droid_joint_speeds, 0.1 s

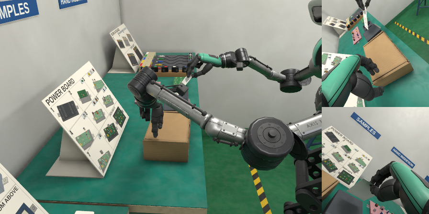R joints 42 41 -30 122 18 -47 35, 602 -107 202, 66 24 -71, 66 26 70, 0, tips 15 41 123, 24 52 125, 6 52 125, -10 43 56, -22 41 51. L joints 79 42 -45 66 94 -90 -56, 606 252 135, 0 0 -100, -26 96 0, 36, tips 15 -21 124, 23 -72 125, 7 -73 125, -10 -40 66, -21 -39 60. Torso joints 205. Base. Camera 292 969 571, 35 -84 -42, -93 -37 -3

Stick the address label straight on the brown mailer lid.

[0.00, 0.00, 0.00, 0.01, 0.00, 0.00, 0.00, 1.00, 0.000, 0.000, 0.000, 0.000, 0.000, 0.000, 0.000, 0.000, 0.000, 0.000, 0.000, 0.000, 0.000, 0.000, 0.000, 0.00, 0.00, 0.00, 0.01, 0.00, 0.00, 0.00, 0.62, 0.000, 0.000, 0.000, 0.000, 0.000, 0.000, 0.000, 0.000, 0.000, 0.000, 0.000, 0.000, 0.000, 0.000, 0.000, 0.000, 0.000, 0.000, 0.00]
